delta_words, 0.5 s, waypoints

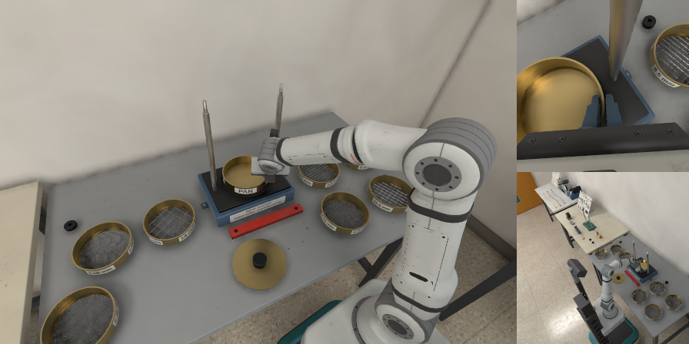R 51 633 629, 0 85 52, 100 1 0, 9. Base. Camera 1489, 2 70 71, 100 -3 0

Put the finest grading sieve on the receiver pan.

R down 2 tipaway 0 open 21
